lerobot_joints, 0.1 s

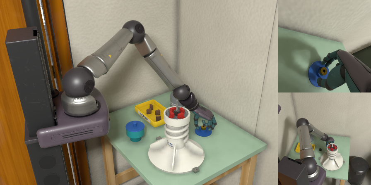R joints -37 74 -32 87 -27 -2 82, 630 86 667, 0 -1 -100, 93 -36 0, 40, tips 15 19 125, 24 74 126, 6 73 125, -10 40 67, -21 39 59. Torso joints 646. Base. Camera -4 -1044 1577, 24 84 -48, 96 -29 -4
{"j1.pos": -37.0, "j2.pos": 74.4, "j3.pos": -32.1, "j4.pos": 87.1, "j5.pos": -26.5, "j6.pos": -2.3, "j7.pos": 81.7, "grip.pos": 41, "thumb_x.pos": 15.3, "thumb_y.pos": 19.1, "thumb_z.pos": 124.5, "index_x.pos": 23.6, "index_y.pos": 73.7, "index_z.pos": 125.6, "middle_x.pos": 6.4, "middle_y.pos": 73.5, "middle_z.pos": 125.4, "ring_x.pos": -9.8, "ring_y.pos": 40.3, "ring_z.pos": 66.5, "little_x.pos": -21.4, "little_y.pos": 39.4, "little_z.pos": 59.3, "t1.pos": 646.3, "forward.pos": 0.0, "left.pos": 0.0, "turn_left.pos": 0.0}

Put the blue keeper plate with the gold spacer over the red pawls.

{"j1.pos": -37.3, "j2.pos": 75.7, "j3.pos": -32.4, "j4.pos": 86.4, "j5.pos": -25.9, "j6.pos": -2.8, "j7.pos": 82.0, "grip.pos": 33, "thumb_x.pos": 15.3, "thumb_y.pos": 23.1, "thumb_z.pos": 124.5, "index_x.pos": 23.6, "index_y.pos": 67.6, "index_z.pos": 125.6, "middle_x.pos": 6.3, "middle_y.pos": 68.5, "middle_z.pos": 125.4, "ring_x.pos": -9.8, "ring_y.pos": 40.4, "ring_z.pos": 66.9, "little_x.pos": -20.6, "little_y.pos": 39.6, "little_z.pos": 59.4, "t1.pos": 646.3, "forward.pos": -0.1, "left.pos": 0.1, "turn_left.pos": 0.0}
